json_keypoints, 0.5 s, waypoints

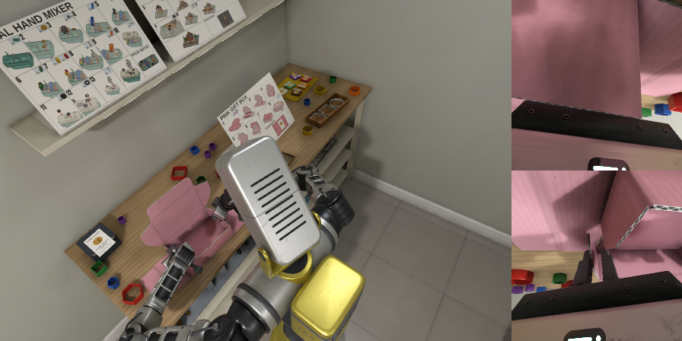R 518 -116 45, 50 17 -85, -33 94 0, 16. L 527 119 22, 62 -1 -78, 1 100 0, 2. Base. Camera -174 271 1133, 49 -46 -74, -76 -65 -10
{"right": {"points": [458.1, -136.4, 147.4, 523.7, -132.7, 45.4, 511.8, -98.9, 45.3]}, "left": {"points": [452.4, 120.1, 116.2, 527.3, 130.3, 22.4, 527.0, 107.8, 22.4]}, "base": [0.0, 0.0, 0.000]}

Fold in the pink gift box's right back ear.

{"right": {"points": [456.7, -89.2, 145.9, 519.1, -109.8, 43.5, 519.3, -69.9, 43.4]}, "left": {"points": [452.9, 120.2, 105.9, 526.1, 129.1, 10.6, 525.7, 108.9, 10.6]}}
